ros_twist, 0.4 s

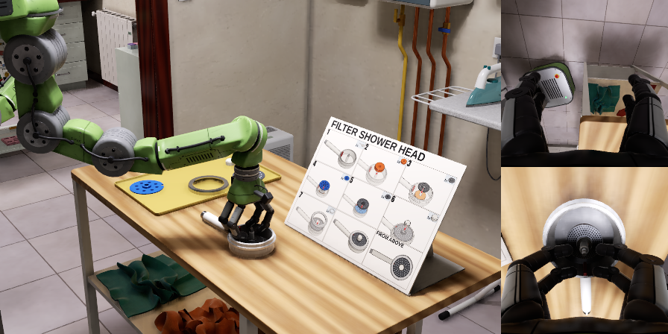R 346 -579 31, 0 0 -100, -97 26 0, 30, tips 18 -23 131, 18 23 131, -18 19 129, -18 -19 129. L 454 293 61, 0 0 -100, 97 -26 0, 126, tips 18 74 147, 18 -74 147, -18 -74 147, -18 74 147. Base. Camera -836 -1456 806, 75 55 -38, 59 -81 0

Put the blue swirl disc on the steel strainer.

right_twist: {linear: {x: 0.001, y: 0.000, z: 0.022}, angular: {x: 0.00, y: 0.00, z: 0.00}}
right_gripper: {position: 0.028}
right_thumb: {thumb_x: 0.000, thumb_y: 0.000, thumb_z: 0.000}
right_index: {index_x: 0.000, index_y: 0.000, index_z: 0.000}
right_middle: {middle_x: 0.000, middle_y: 0.000, middle_z: 0.000}
right_ring: {ring_x: 0.000, ring_y: 0.000, ring_z: 0.000}
left_twist: {linear: {x: 0.000, y: 0.000, z: 0.000}, angular: {x: 0.00, y: 0.00, z: 0.00}}
left_gripper: {position: 0.126}
left_thumb: {thumb_x: 0.000, thumb_y: 0.000, thumb_z: 0.000}
left_index: {index_x: 0.000, index_y: 0.000, index_z: 0.000}
left_middle: {middle_x: 0.000, middle_y: 0.000, middle_z: 0.000}
left_ring: {ring_x: 0.000, ring_y: 0.000, ring_z: 0.000}
cmd_vel: {linear: {x: 0.000, y: 0.000}, angular: {z: 0.000}}
